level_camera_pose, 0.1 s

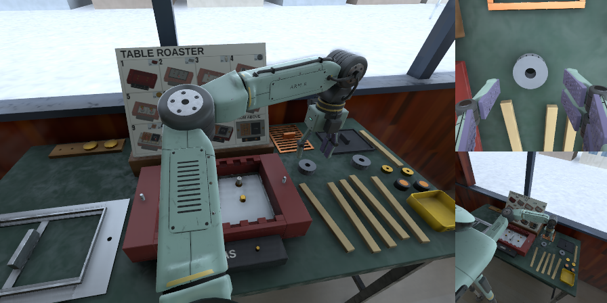R 259 399 463, 0 100 0, 99 0 16, 74. Base. Camera 478, 0 65 76, 100 0 0
R565600366500600500599500516074 B500500500

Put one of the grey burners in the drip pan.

R565601366500600500599500516074
